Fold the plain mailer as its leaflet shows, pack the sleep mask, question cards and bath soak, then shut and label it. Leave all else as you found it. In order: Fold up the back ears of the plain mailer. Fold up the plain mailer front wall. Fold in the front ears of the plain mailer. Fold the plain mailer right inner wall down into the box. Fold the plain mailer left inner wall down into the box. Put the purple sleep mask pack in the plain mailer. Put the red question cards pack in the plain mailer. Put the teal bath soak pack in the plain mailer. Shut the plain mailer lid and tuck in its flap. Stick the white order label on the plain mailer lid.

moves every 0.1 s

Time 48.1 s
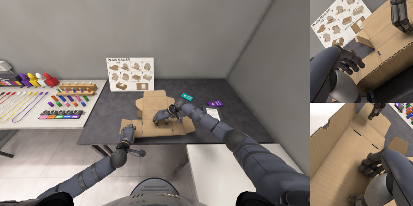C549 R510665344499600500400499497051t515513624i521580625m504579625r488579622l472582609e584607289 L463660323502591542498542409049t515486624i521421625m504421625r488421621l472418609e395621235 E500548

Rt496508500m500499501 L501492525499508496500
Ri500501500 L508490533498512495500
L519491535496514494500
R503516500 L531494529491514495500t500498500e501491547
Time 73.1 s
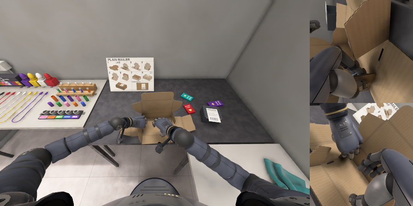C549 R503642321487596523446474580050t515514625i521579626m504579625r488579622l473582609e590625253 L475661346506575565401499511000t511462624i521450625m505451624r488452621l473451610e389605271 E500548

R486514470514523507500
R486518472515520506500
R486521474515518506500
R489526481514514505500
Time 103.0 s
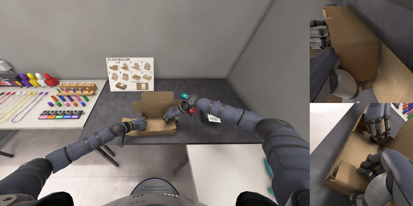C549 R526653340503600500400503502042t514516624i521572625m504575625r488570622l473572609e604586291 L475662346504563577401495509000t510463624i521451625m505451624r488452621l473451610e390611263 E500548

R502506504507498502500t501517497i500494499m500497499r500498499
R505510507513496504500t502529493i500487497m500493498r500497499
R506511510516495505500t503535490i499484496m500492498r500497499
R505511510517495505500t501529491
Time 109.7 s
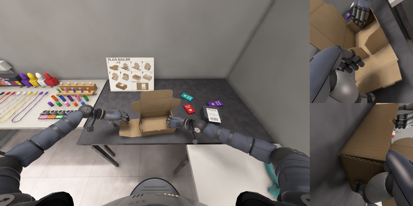C549 R529661348490565576401502485004t516539622i519558625m503558624r487558621l472556609e613600269 L444651336522597506406523476058t515490625i521417626m504416626r488416622l472414609e377597261 E500548

hold
L502501502
hold
hold
hold
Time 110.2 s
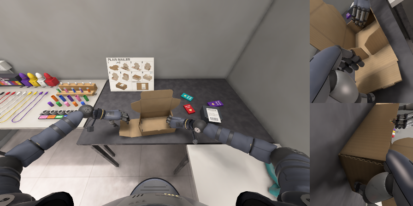C549 R529661348490565576401502485004t516539622i519558625m503558624r487558621l472556609e613600269 L444651336522597506406523476058t515490625i521417626m504416626r488416622l472414609e377597261 E500548

L505496502498491504500
L510489501496482507500
L514485499495478508500
L515485499494476508500
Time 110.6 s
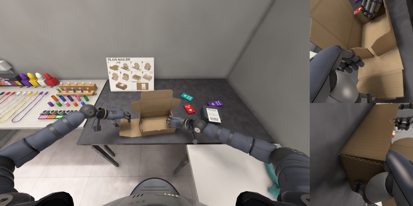C549 R529661349490565576401502485004t516539622i519558625m503558624r487558621l472556609e613600269 L448646335511599505413512452058t515490625i521417626m504416626r488416622l472414609e375593261 E500548

L515485501494475508500
L514488502495474507500
L513494503496474505500
L512500504497473502500
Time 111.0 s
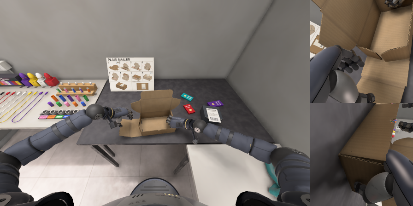C549 R529661349490565576401502485004t516539622i519558625m503558624r487558621l472556609e613600269 L453641335502600500437501422058t515490625i521417626m504416626r488416622l472414609e377594263 E500548

L512505505498473499500
L512508506499473498500
L511510506499473498500
L511510506499473498500
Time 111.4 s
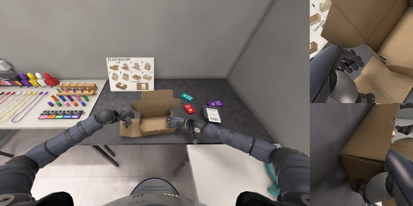C549 R529661349490565576401502485004t516539622i519558625m503558624r487558621l472556609e613600269 L458645336505600500472501404058t515490625i521417626m504416626r488416622l472414609e384604264 E500548

L512511506499474498500
L514513506499475500500
L516518505499478503500
L519521505499482505500
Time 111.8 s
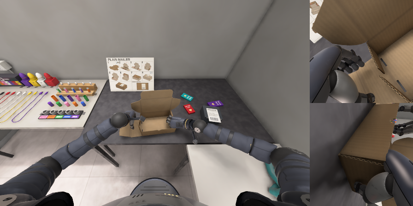C549 R529661349490565576401502485004t516539622i519558625m503558624r487558621l472556609e613600269 L463649338505600500504500400058t515490625i521417626m504416626r488416622l472414609e397615266 E500548

L522515505499489505500
L524507505500495503500
L524504505
L524502506
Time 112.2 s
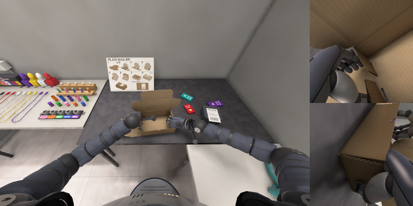C549 R529661349490565576401502485004t516539622i519558625m503558624r487558621l472556609e613600269 L473653339500600500515500401058t515490625i521417626m504416626r488416622l472414609e410620270 E500548

L524501506e518502512
L522501505
L514502504t501499499i500499499
hold
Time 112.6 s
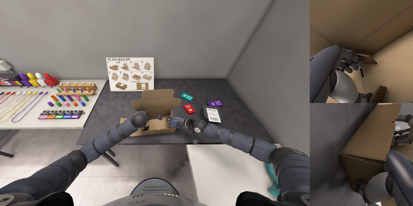C549 R529661349490565576401502485004t516539622i519558625m503558624r487557621l472556608e613599269 L480653340500600500514500401057t514489624i521417625m504416626r488416622l472414609e416621274 E500548

L500501501
Lt501501500i501499500
L500501502t501505500i501495500m500497500r500497500l500497500
L502501503t501515500i501486500m500489500r500489500l500490497
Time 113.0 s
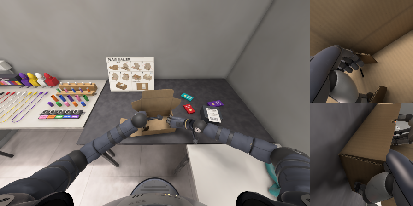C549 R529661349490564576401502485004t516539622i519558625m503558624r487557621l472556608e613599269 L480653340500600500514500401061t515491624i521415625m504414626r488414622l472411609e416621274 E500548

L504501503t502522500i500478500m500481500r500483500l500485494
L504501502t502520498i500481498r500485499l500489495
L504501502t501517495i500488498m500487499
L504501503t500511495i500493497m500492498
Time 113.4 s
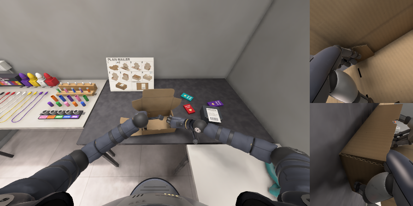C549 R529661349490565576401502485004t516539622i519558625m503558624r487557620l473555608e613599269 L481653340500600500515500401096t515509624i521394624m504399626r488397621l472399604e417621274 E500548

L505501503t502510496i499500500m500493498r500499500
L506501502t502510496i500501500
L506501501t501508497i500501501m502494499
L507501501t504508497i501500500
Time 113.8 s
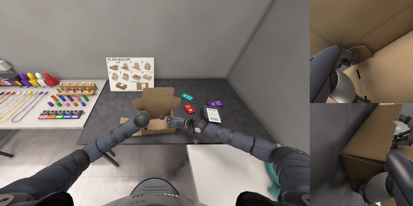C549 R530661348490565576401501485004t516539622i519558625m503558624r487557620l473555608e613599269 L483653341500600501515501401096t512510623i521397625m503398625r488396621l472399604e419621274 E500548

L507501502t506508497
R503512501 L508501502i500501500
L508501502t505508497m503494498
L508501501
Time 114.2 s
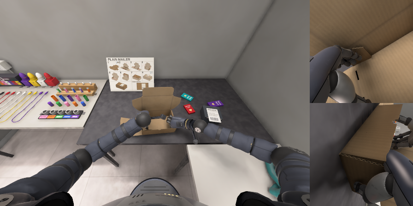C549 R530661349490565576401502485004t516539622i519558625m503557624r487557620l473555608e614599269 L485653341500600500515500401096t513509623i521398625m503398625r488396621l472399604e420621275 E500548

L507501501t504508497m503493499
L506501501m503493499
L505499501t504508497
L503491501t500507497
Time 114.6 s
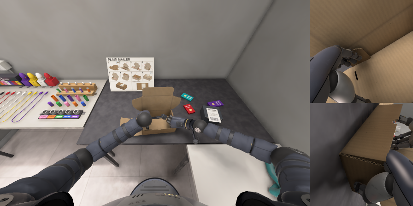C549 R530661349490565576401502485004t516539622i519558625m503558624r487557620l473555608e613599269 L486653341500600500515500401095t514508623i521398625m505397625r488396621l472399604e421621275 E500548

L501480501t503508498
L498473500t504507498
R502512501 L493473497m500495499
L486478491t501502499m499499500e487494502
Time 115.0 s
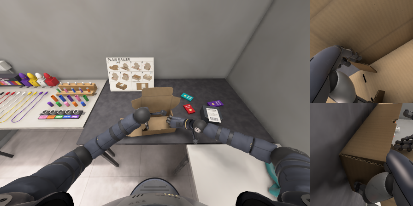C549 R529661349490564576401502485004t516539622i519558625m503558624r487557620l473555608e613599269 L484642339500600501514500401096t518514621i521398625m506392624r488396621l472399604e421620278 E500548

L484483486t499497502m498503500
L490491490t498495503m498505501
L497498497
L500501502t502498501
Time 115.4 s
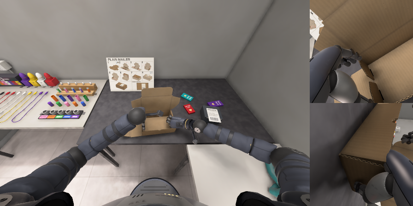C549 R529662349490564576401502485004t516539622i519558625m503558624r487557620l473555608e613600269 L480638336500600501514500401096t516510624i521398625m504396625r488396621l472398604e416619277 E500548

Lt499499500m500501500
hold
L501501502t498500500
L500501502500502500500t499493500i500506500m500504500r500505500
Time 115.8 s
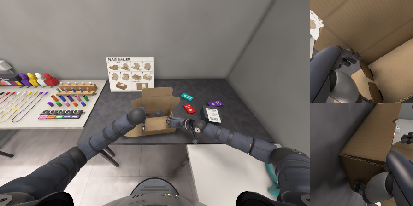C549 R529662349490564576401502485004t516539622i519558625m503558624r487557620l473555608e613600269 L480638336500600500514500401096t515509624i521398625m504397625r488397621l472398604e416619277 E500548

L492501500500512500500t500485500i500514500m500512500r500513500l500506503
L481501497499523500500t500486500i500513500m500512500r500513500
L474501495499530500500t500488500i500511500m500512500r500512500
L472500495500533500500m500505500r500505500l501507503
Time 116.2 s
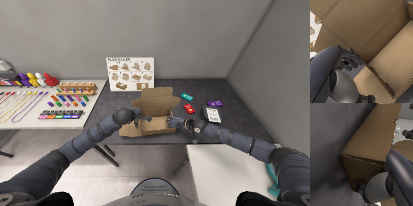C549 R529662349490564576401502485004t516539622i519558625m503558624r487557620l473555608e613600269 L473638334500600500485500401067t515493624i521413625m504410625r488411621l472404606e402614272 E500548

L472501496500534499500i500504500m500505500r500505500l501510503
L472502497500535499500t500498500m500501500
L474504499501535498500t500493500i500504500m500502500
L475506503502534496500t500499500i500501500
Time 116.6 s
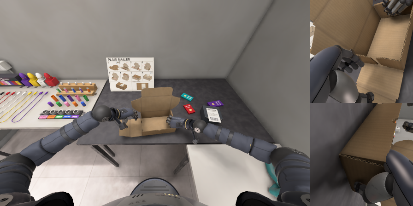C549 R529662349490564576401502485004t516539622i519558625m503558624r487557621l473556608e613600269 L460639332502600501434502425055t515486624i521418625m504414625r488416621l473414610e382601265 E500548

L476509506503533495500t500502500i500499500m500503500
L477512508504532494500m500502500
L476517509504530492500
L474523508505526491500
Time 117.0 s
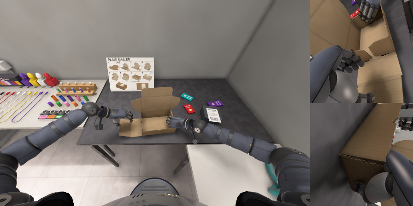C549 R529662349490564576401502485004t516539622i519558625m503558624r487557621l473556608e613600269 L450644334513599504408513462058t515490624i521417625m504416625r488416621l473414610e376593262 E500548

L478527504505517491500
L483527500503507493500
L491518499501501496500
L498507501
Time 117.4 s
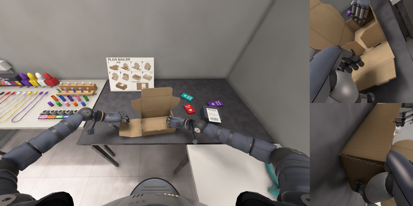C549 R529662349490564576401502485004t516539622i519558625m503558624r487557621l473556608e613600269 L444653334522597506407523472058t515490624i521417625m504416625r488416621l473414610e376597259 E500548

L501502502500500500500
hold
hold
R504512501505500498500 L504515501501500496500
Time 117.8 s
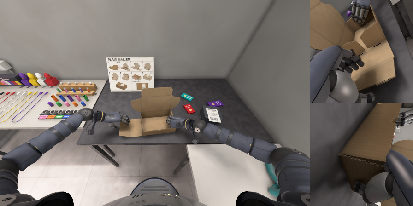C549 R529662349490564576401502485004t516539622i519558625m503558624r487557621l473556608e613600269 L444653334522597507407523472058t515490624i521417625m504416625r488416621l473414610e376597258 E500548

R504512501506499496500 L509527501503500490500
R503512501506499496500 L518522502505500482500
R504512501505500496500 L526508504507500478500
L529501505505500482500
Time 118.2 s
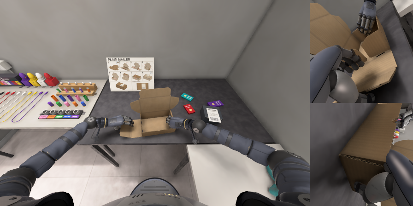C549 R529662348493564577401507485004t516539622i519558625m503558624r487557621l473556608e612602267 L453660335547587514417549475059t515490624i521417625m504416625r488416621l473414610e384608255 E500548

L527497505503500490500
L521484504501500496500e501500503
L516472503500500500500
L516465505498500505500t501497500
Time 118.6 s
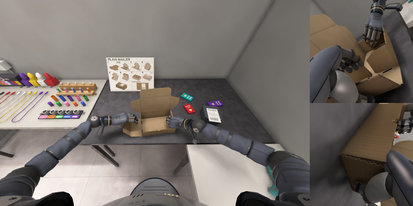C549 R529661349493564577401507485004t516539622i519558625m503558624r487557620l473555608e612603267 L461652336551585515419553476062t514494624i521417625m504416625r488416621l473414610e386609256 E500548

L522465506497500509500
L530470507496500513500t502494501
L535476507495500516500
R503512501 L538484508494500517500t501495500
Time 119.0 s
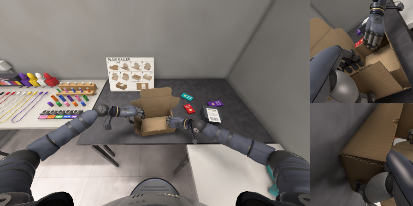C549 R529661349493564577401507485004t516539622i519558625m503558624r487557620l473555608e612602267 L473640338532594510410534474059t515491625i521417625m504416625r488416621l473414610e384601268 E500548

L540492509494499516500t501495500
L542499509496499514500
L541504509497499511500
L534511507498500508500t500498500
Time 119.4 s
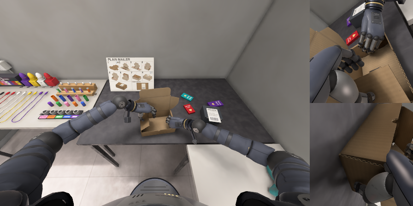C549 R529661348493564577401507485004t516539622i519558625m503558624r487557620l473555608e612603267 L488639340515599505405516472057t516489625i521417625m504416625r488416621l473414610e396600284 E500548

L526516505498500505500
L515513503
L503504502t500498500
R505511501 L484491499502500495500
